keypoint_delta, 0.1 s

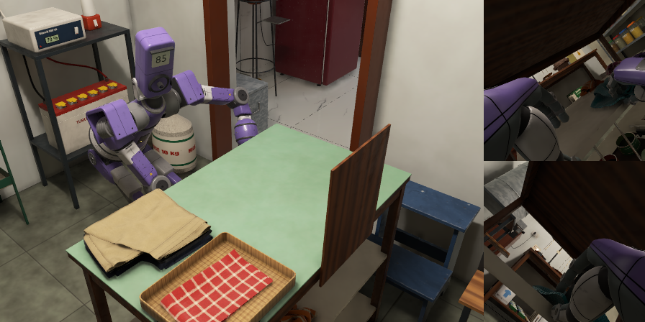R -15 1331 1536, 52 47 -71, 40 -87 -28, 14, tips 15 31 125, 21 61 125, 4 58 125, -12 56 122. L 55 1287 1726, 17 77 -62, -20 64 74, 50, tips 15 -14 124, 21 -79 125, 4 -79 125, -12 -80 122. Base. Camera 1766, -1 54 84, 100 2 0

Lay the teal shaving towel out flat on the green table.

R499502500504492498496509503t500506500i500495500m500495500r500494500 L500500500499503503501497497t500500500i500500500m500500500r500500500 B500500500
